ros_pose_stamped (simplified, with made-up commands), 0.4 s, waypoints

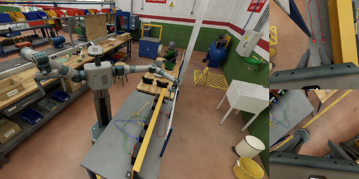R 455 -380 631, 0 0 -100, 0 -100 0, 128. L 467 802 202, 20 -16 -97, -67 -74 -1, 40. Base. Camera 1347 -127 1210, -73 34 -59, 38 92 5
right_pose: {position: {x: 0.4552, y: -0.3799, z: 0.6315}, orientation: {x: -1.000, y: 0.000, z: 0.001, w: 0.000}}
right_gripper: {position: 0.1280}
left_pose: {position: {x: 0.4671, y: 0.8018, z: 0.2022}, orientation: {x: 0.926, y: -0.355, z: 0.125, w: 0.041}}
left_gripper: {position: 0.0398}
base: {forward: 0.0000, left: 0.0000, turn_left: 0.000}

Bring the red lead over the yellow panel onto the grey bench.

right_pose: {position: {x: 0.4551, y: -0.3798, z: 0.6315}, orientation: {x: -1.000, y: 0.000, z: 0.001, w: 0.000}}
left_pose: {position: {x: 0.5074, y: 0.7657, z: 0.0413}, orientation: {x: 0.927, y: -0.351, z: 0.127, w: 0.039}}
